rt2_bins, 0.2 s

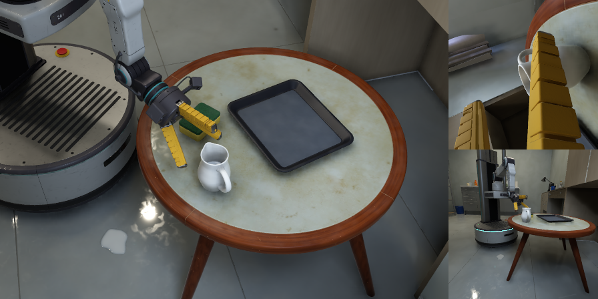R 657 -136 533, 92 -21 -34, -33 8 -94, 101. Camera 1043 -841 1438, -29 59 -75, 88 47 3

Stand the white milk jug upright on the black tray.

0 144 125 123 125 127 127 0
